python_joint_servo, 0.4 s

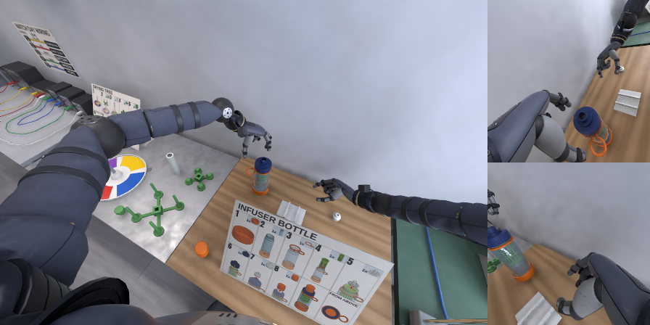R joints 74 42 -131 67 -135 -29 -80, 580 -208 100, -10 75 -66, 99 12 -1, 28, tips 16 20 124, 16 83 127, 6 44 73, -10 40 65, -21 39 58. L joints 80 31 -92 76 97 -44 -12, 622 64 252, -7 -9 -99, -60 80 -3, 81, tips 15 1 124, 24 -94 126, 6 -95 125, -10 -41 63, -21 -39 57. Torso joints 842. Base. Camera 127 15 751, 65 13 -75, 20 -98 0
right.servo_j([1.291, 0.735, -2.290, 1.163, -2.364, -0.507, -1.402])
right.gripper.move(0.028)
right.move_thumb(0.016, 0.020, 0.124)
right.move_index(0.016, 0.083, 0.127)
right.move_middle(0.006, 0.044, 0.073)
right.move_ring(-0.010, 0.040, 0.065)
right.move_little(-0.021, 0.039, 0.058)
left.servo_j([1.392, 0.546, -1.598, 1.334, 1.694, -0.769, -0.211])
left.gripper.move(0.081)
left.move_thumb(0.015, 0.001, 0.124)
left.move_index(0.024, -0.094, 0.126)
left.move_middle(0.006, -0.095, 0.125)
left.move_ring(-0.010, -0.041, 0.063)
left.move_little(-0.021, -0.039, 0.057)
torso.move(0.842)
base.move(0.000, 0.000, 0.000)

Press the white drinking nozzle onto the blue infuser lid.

right.servo_j([1.347, 0.883, -2.368, 1.210, -2.448, -0.483, -1.452])
right.gripper.move(0.042)
right.move_thumb(0.015, 0.008, 0.124)
right.move_index(0.015, 0.086, 0.126)
right.move_middle(0.007, 0.044, 0.075)
right.move_ring(-0.010, 0.041, 0.066)
right.move_little(-0.021, 0.039, 0.060)
left.servo_j([1.348, 0.702, -1.515, 1.365, 1.806, -0.777, -0.123])
left.gripper.move(0.080)
left.move_index(0.023, -0.094, 0.126)
left.move_ring(-0.010, -0.040, 0.065)
left.move_little(-0.021, -0.039, 0.059)
